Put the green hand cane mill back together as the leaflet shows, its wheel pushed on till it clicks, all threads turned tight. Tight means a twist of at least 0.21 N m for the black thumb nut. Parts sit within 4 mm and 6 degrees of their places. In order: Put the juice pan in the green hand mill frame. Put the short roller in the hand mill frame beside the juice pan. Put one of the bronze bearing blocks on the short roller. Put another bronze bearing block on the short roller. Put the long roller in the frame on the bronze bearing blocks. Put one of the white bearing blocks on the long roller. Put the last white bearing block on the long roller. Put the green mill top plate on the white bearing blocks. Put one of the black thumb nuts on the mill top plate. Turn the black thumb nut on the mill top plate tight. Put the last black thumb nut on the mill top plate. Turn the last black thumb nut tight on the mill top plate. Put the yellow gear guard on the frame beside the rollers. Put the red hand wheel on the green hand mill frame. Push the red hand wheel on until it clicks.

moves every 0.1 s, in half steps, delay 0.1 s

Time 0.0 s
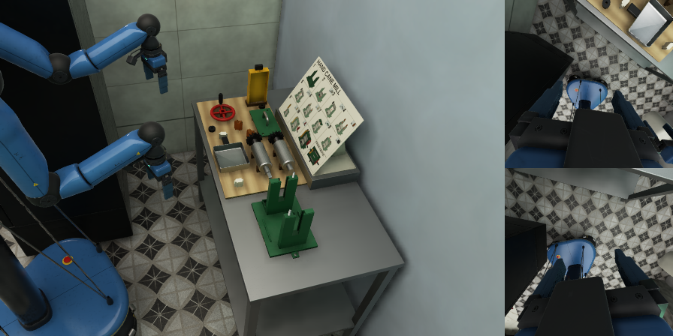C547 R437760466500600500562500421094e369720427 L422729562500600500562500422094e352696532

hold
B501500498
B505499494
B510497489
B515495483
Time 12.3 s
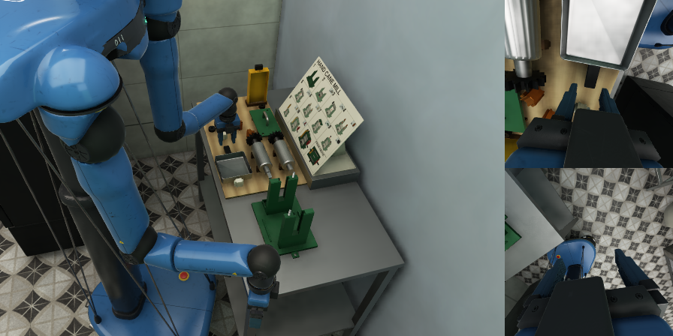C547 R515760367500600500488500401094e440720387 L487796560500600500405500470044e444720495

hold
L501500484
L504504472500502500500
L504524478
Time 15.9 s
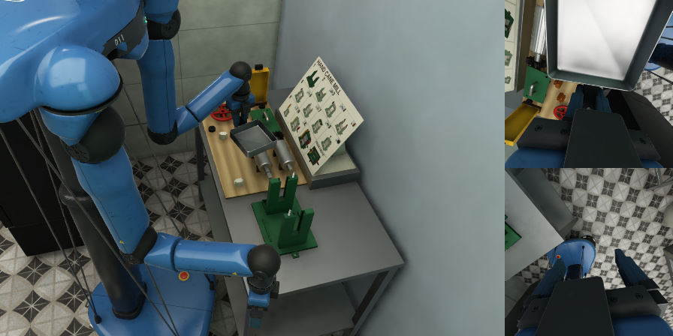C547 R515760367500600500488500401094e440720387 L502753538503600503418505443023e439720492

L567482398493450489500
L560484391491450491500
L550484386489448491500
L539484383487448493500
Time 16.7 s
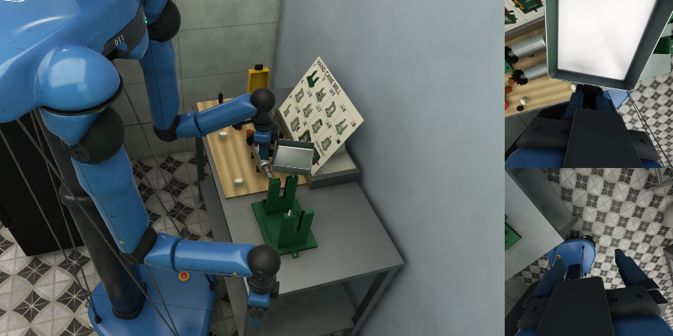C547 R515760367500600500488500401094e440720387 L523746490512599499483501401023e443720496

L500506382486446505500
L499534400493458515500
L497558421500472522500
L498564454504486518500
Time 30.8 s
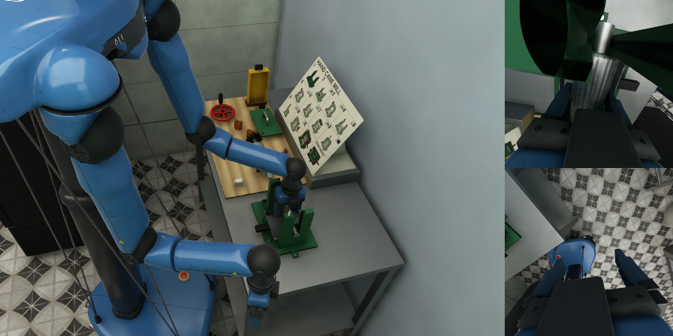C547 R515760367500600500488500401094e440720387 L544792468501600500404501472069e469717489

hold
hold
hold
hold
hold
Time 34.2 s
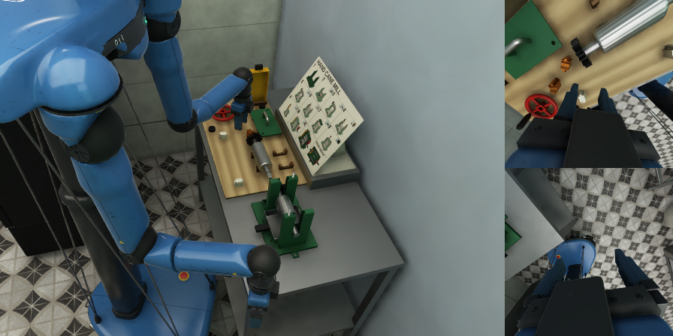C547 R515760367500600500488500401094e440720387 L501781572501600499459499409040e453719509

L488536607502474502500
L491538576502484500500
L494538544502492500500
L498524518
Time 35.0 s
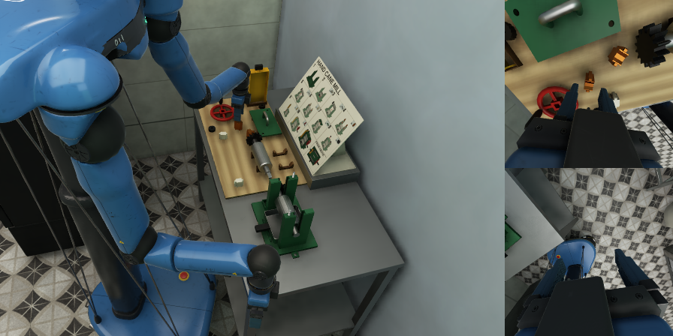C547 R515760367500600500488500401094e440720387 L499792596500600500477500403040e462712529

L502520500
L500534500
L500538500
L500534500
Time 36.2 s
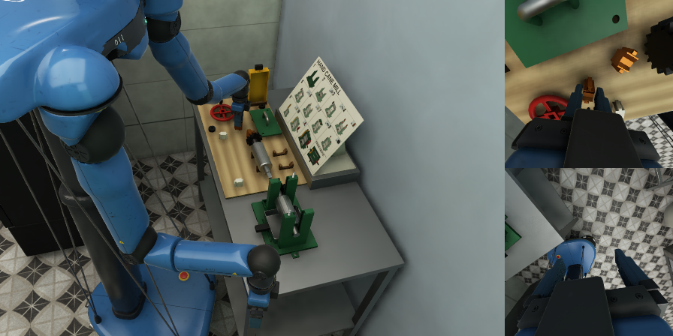C547 R515760367500600500488500401094e440720387 L499801596500600500476500403020e464711532

hold
L500496500
L500480500
L500462500
L498456500
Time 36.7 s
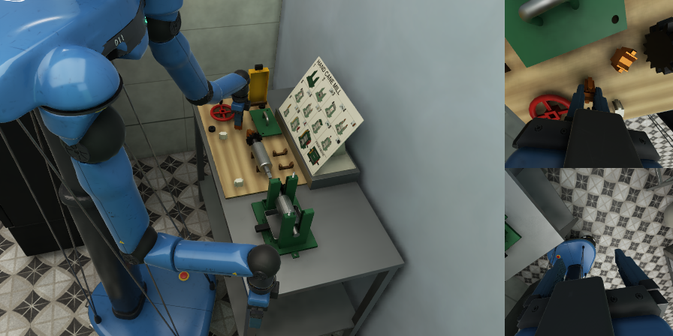C547 R515760367500600500488500401094e440720387 L499800596500600500476500403019e463711531

L498462500
L500476500
hold
hold
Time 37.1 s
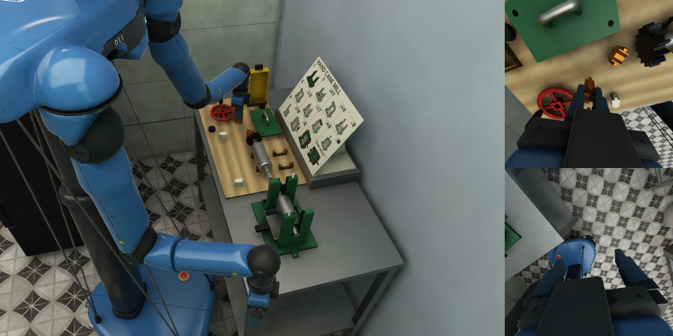C547 R515760367500600500488500401094e440720387 L499792596500600500476500403019e462713529

hold
L503470492
L506440480500498500500
L516430451500494500500
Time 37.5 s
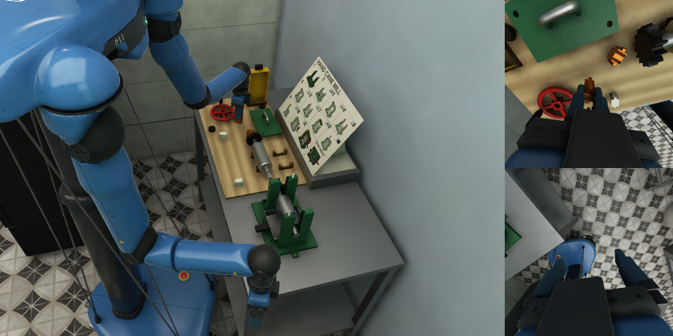C547 R515760367500600500488500401094e440720387 L499790596500600500476500403019e462713527

L527436418500488500500
L535450399500486500500
L540462391498486500500
L540468389498486500500
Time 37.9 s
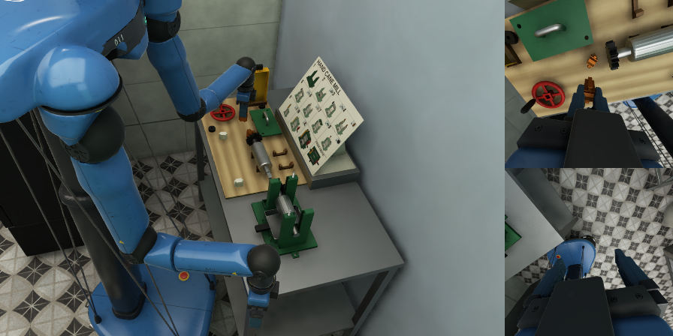C547 R515760367500600500488500401094e440720387 L505776580500600501483501401019e458717515

L540470389498486500500
L540470389498486500500
L540468389498484500500
L540468387498484500500
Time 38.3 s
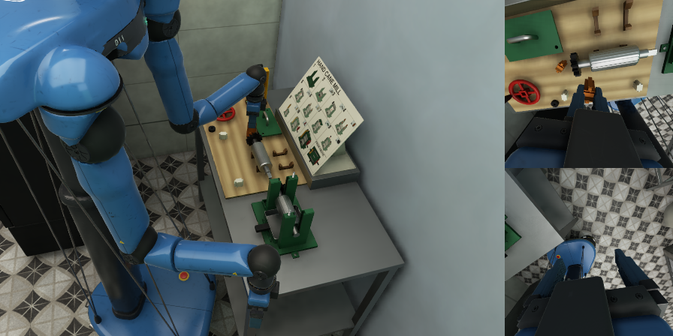C547 R515760367500600500488500401094e440720387 L514769556500600501494501400019e453720504

L540468387498486500500
L540468389498486500500
L542468389498484500500
L542468389498484500500
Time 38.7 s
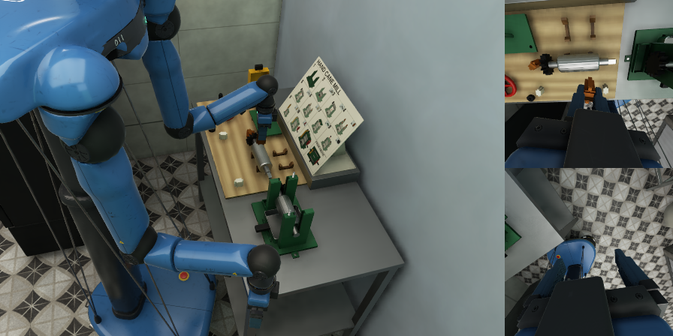C547 R515760367500600500488500401094e440720387 L522762531500600501505501400019e451720499

L542468389498486498500
L542468387499486494500
L542468387499486492500
L542470389497486492500
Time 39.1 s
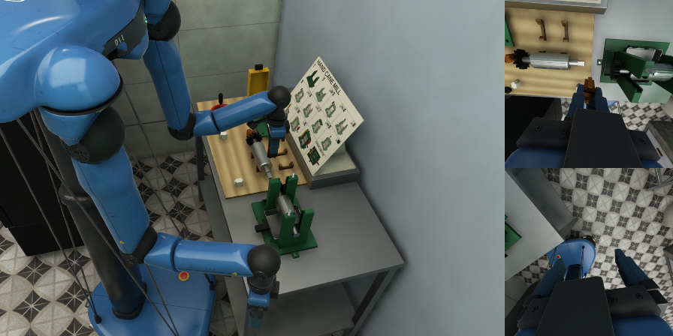C547 R515760367500600500488500401094e440720387 L531755507502600501517500401019e454720497

L539476397497486494500
L527496424498488502500
L516516453499494510500
L508514477499498510500
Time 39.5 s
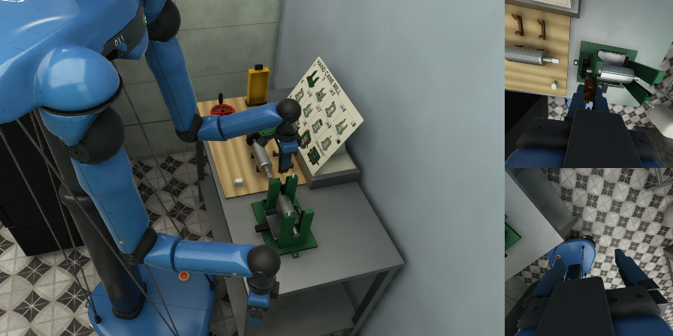C547 R515760367500600500488500401094e440720387 L539751486505600500526499404019e461719494

hold
hold
hold
L498508500
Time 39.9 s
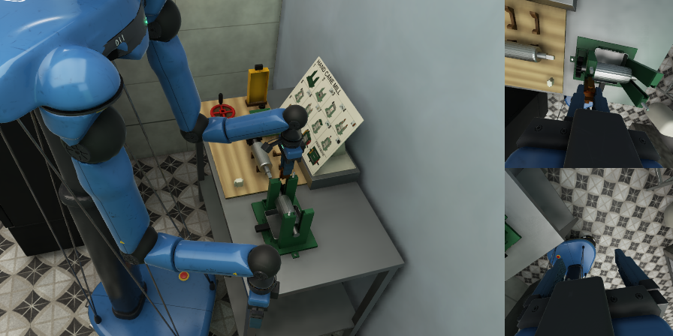C547 R515760367500600500488500401094e440720387 L540753483500600500527500404019e464718493

L500516500
L500518500
L500518502
L500522502
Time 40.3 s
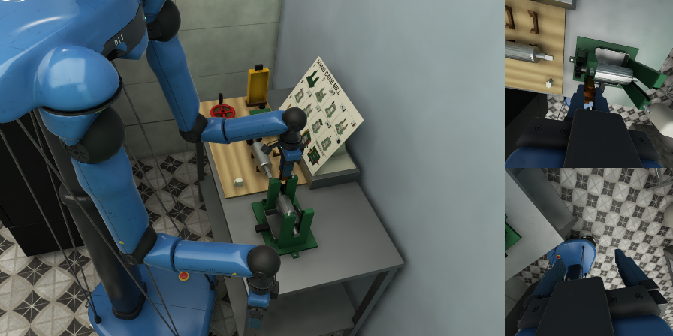C547 R515760367500600500488500401094e440720387 L540756483500600500527500404019e463718494

L498524500
L498524500
L500524500
L500514500
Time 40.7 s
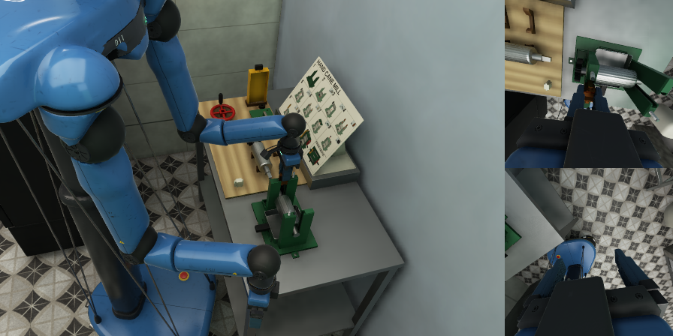C547 R515760367500600500488500401094e440720387 L540762483500600500527500404019e462719494

hold
hold
L500500500500500500515
hold
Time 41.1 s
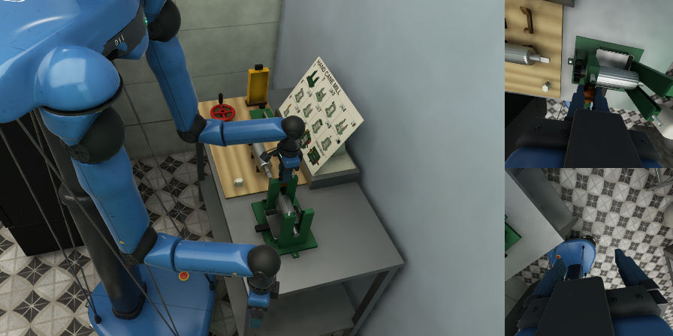C547 R515760367500600500488500401094e440720387 L540764483500600500527500404019e461719494

hold
hold
hold
hold
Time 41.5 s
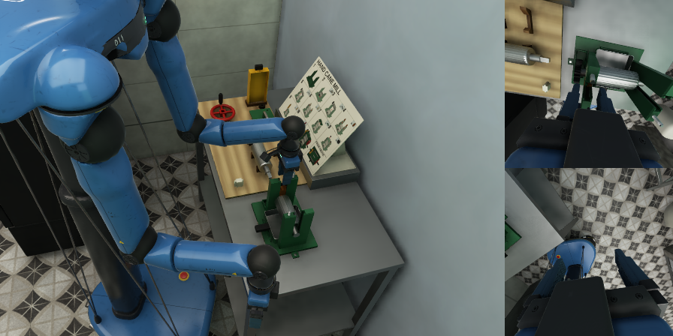C547 R515760367500600500488500401094e440720387 L540764483500600500527500404034e462719494

hold
L498468500
L498440504500496498506
L494444526500482496500
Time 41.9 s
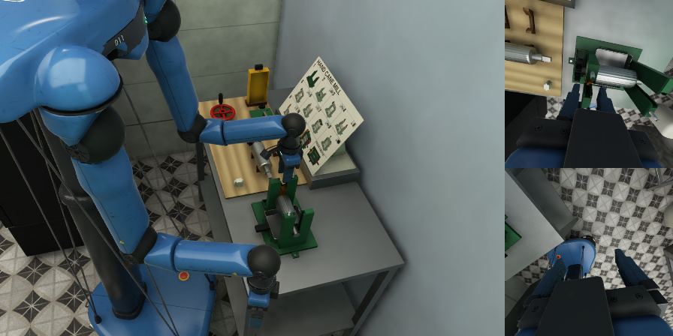C547 R515760367500600500488500401094e440720387 L540759483501600500528500404034e462719494

L485466555499464494500
L477494578498448500500
L472514594499438506500
L471524600499432506500
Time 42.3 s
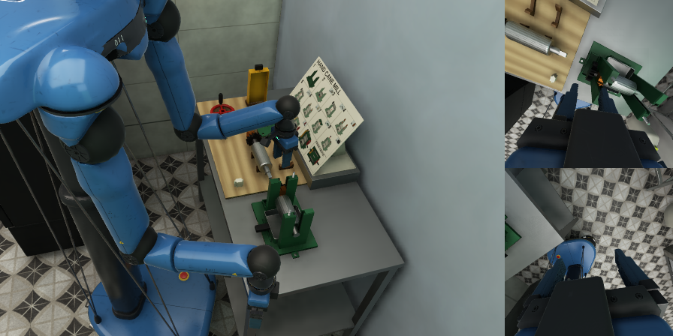C547 R515760367500600500488500401094e440720387 L536754497502600499556498417040e459719496

L473526600500432502500
L473526600502432500500
L471524598502432500500
L471522600502432500500
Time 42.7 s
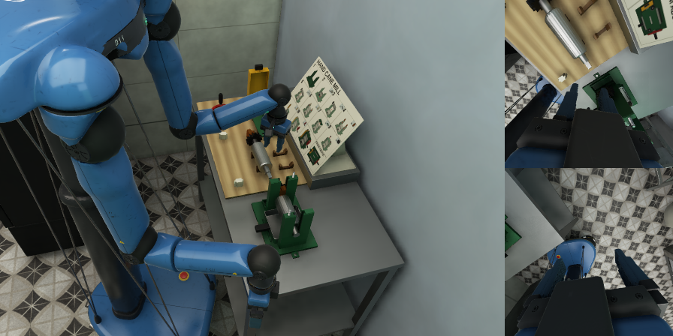C547 R515760367500600500488500401094e440720387 L530759519501600499590499456040e455720499

L473524600502434500500
L473524600500434500500
L473524602500432500500
L473524602502432502500
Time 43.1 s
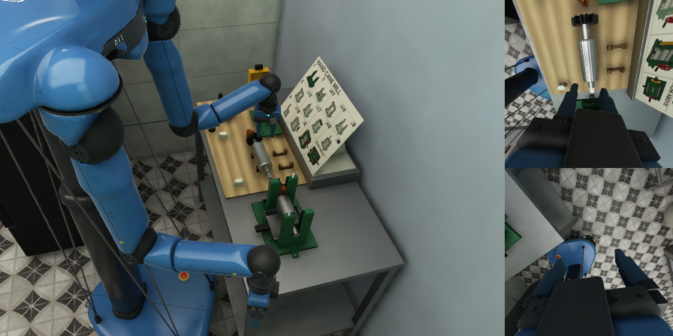C547 R515760367500600500488500401094e440720387 L524765541501600499600499506040e454720502

L473526600502432502500
L475526598502432500500
L476526594502432500500
L478532586502432500500
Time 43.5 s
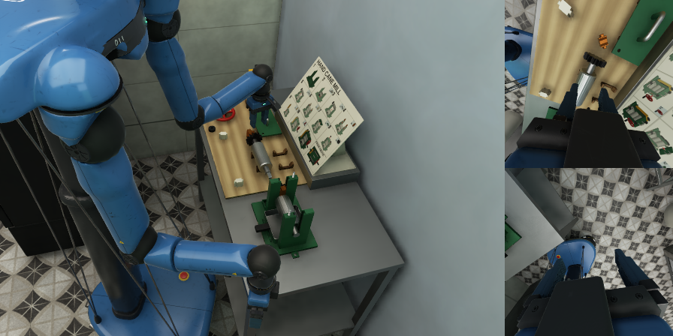C547 R515760367500600500488500401094e440720387 L518770562500600499584500555040e458719508

L481542577502436500500
L482560565502454500500
L485574553502474500500
L491572535502488500500
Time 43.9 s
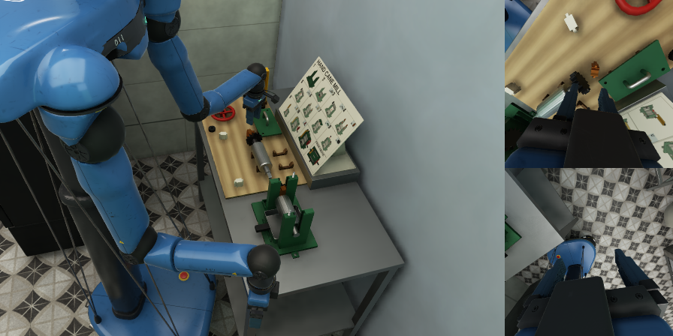C547 R515760367500600500488500401094e440720387 L513782578500600500555500584040e462716516

L499558516
L502534504
hold
hold
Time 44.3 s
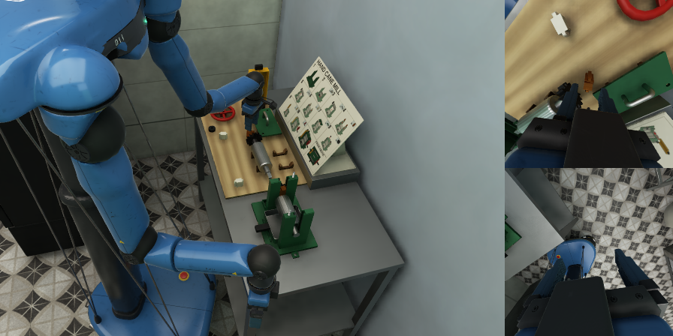C547 R515760367500600500488500401094e440720387 L513792582500600500552500585040e464715521

hold
L498518500
L498538498
L498542498498498500500
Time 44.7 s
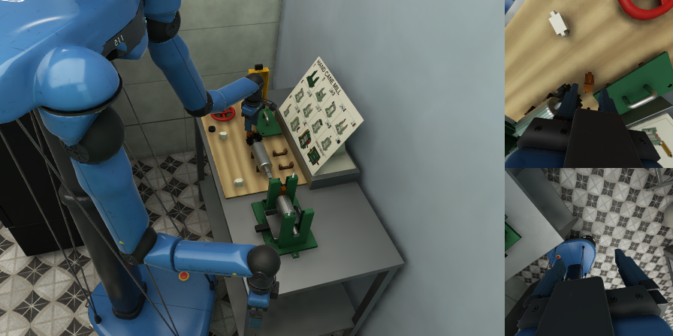C547 R515760367500600500488500401094e440720387 L512795581500600500552500585040e464715521

L500534500
L500518500
L498506498
hold
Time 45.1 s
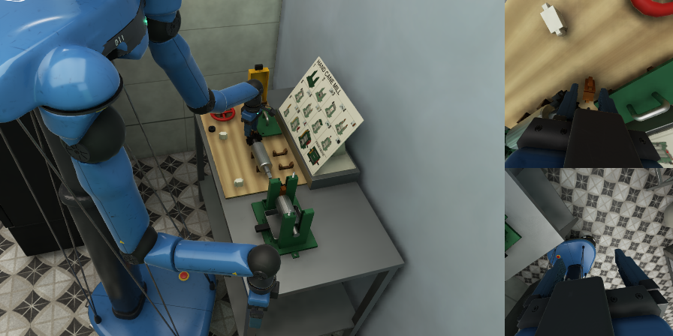C547 R515760367500600500488500401094e440720387 L513801581500600499552500586040e466714523

L500498500502500500460
L500498500
L500500500500500500500
hold
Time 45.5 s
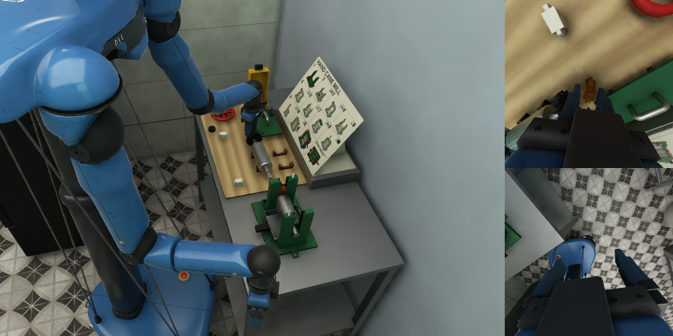C547 R515760367500600500488500401094e440720387 L512801581500600500552500586025e466714523

hold
hold
L500496500
L500480500
L500462500
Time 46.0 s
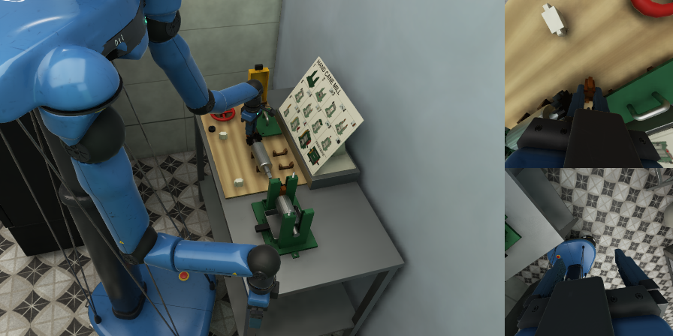C547 R515760367500600500488500401094e440720387 L512801581500600500552500586019e466714523

L500458500
L500462500
L498478500
L498492500
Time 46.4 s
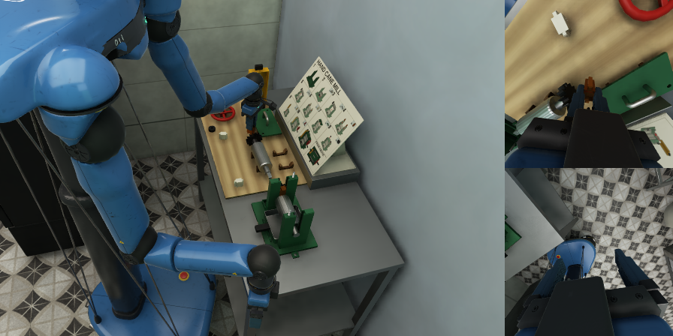C547 R515760367500600500488500401094e440720387 L512792581500600500552500586019e464715520

L500498500
hold
hold
hold
L500468498
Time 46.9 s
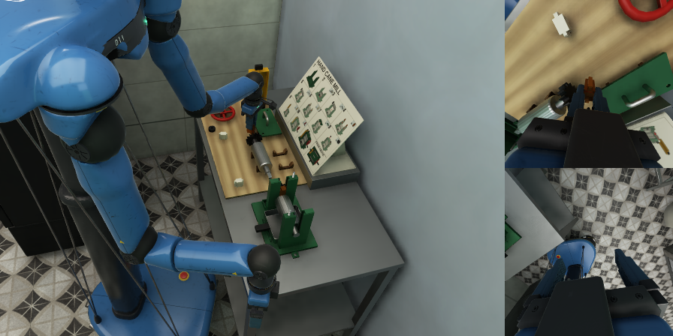C547 R515760367500600500488500401094e440720387 L512792581500600500551500586019e464715520

L503434492
L506410476
L510402459500504500500
L516410437500526500500
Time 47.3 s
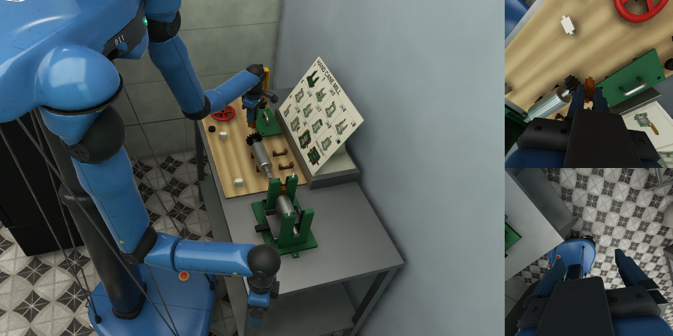C547 R515760367500600500488500401094e440720387 L513780579500600500552499586019e462716517

L521426420498550502500
L527444404498560502500
L530458392500562500500
L530468386500560500500
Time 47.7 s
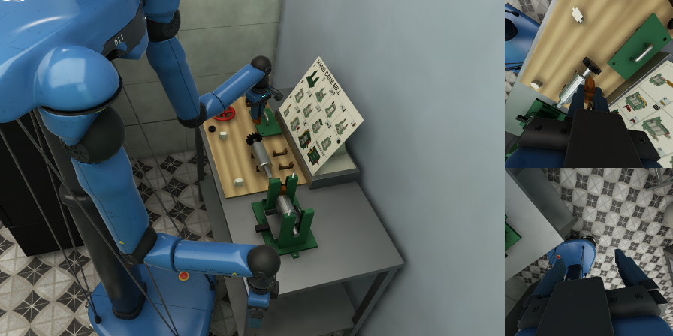C547 R515760367500600500488500401094e440720387 L518763562500600501575499566019e459718509

L530472386498558500500
L532472386500556500500
L532472384500556498500
L534474385501558494500
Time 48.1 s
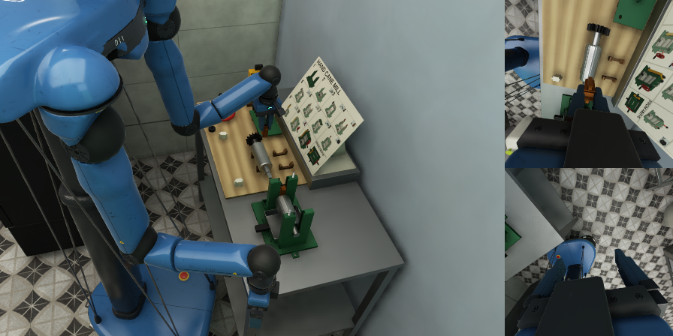C547 R515760367500600500488500401094e440720387 L525757537501600501596499527019e456719502

L534474387503558492500
L534472387503558492500
L534472385501558492500
L535472383501556492500
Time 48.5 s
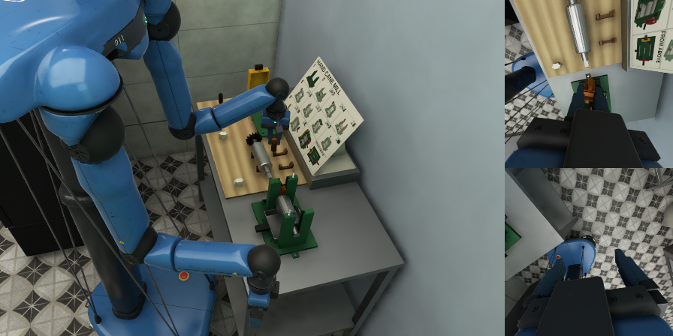C547 R515760367500600500488500401094e440720387 L532751513506600502599494484019e455720498

L534472385501556492500
L535472383501558490500
L535472383501558490500
L535472383501558492500
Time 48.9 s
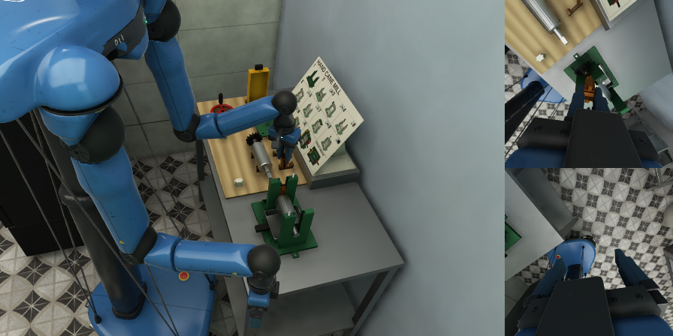C547 R515760367500600500488500401094e440720387 L539745487513599500582489444019e459719495

L534474385502558496500
L530482388504560500500
L527496396506560505500
L522524414507546511500
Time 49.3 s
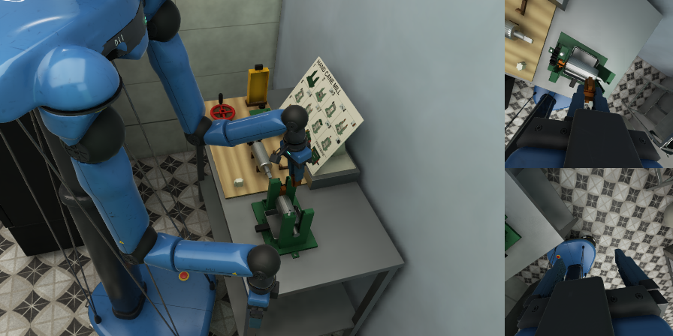C547 R515760367500600500488500401094e440720387 L546740462515599496550489414019e470716488

L516550431509530517500
L508558459507516517500
L501550484505504512500
L498530498503500506500
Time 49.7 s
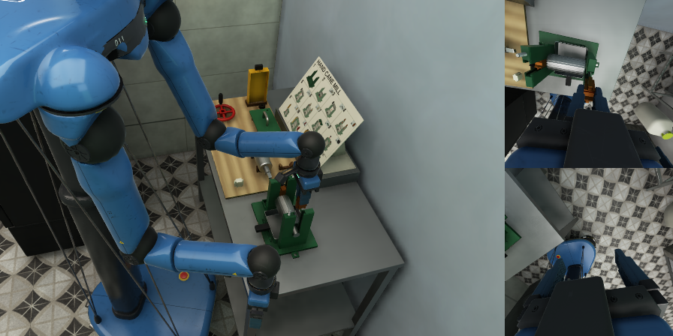C547 R515760366500600500488500401094e440720387 L550749447503600499527499404019e479712480

hold
L498498500500500500500
hold
hold
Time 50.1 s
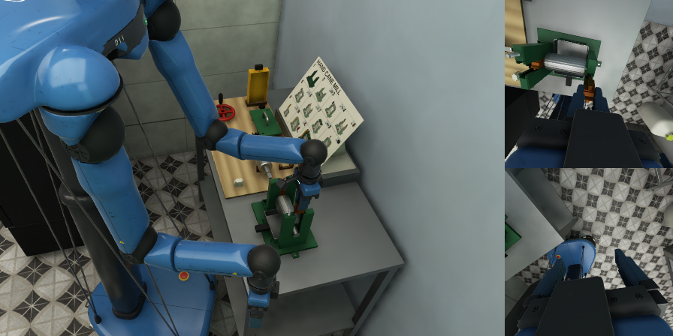C547 R515760367500600500488500401094e440720387 L550753447500600501527501404019e479712480

hold
L502500500
hold
L502498500
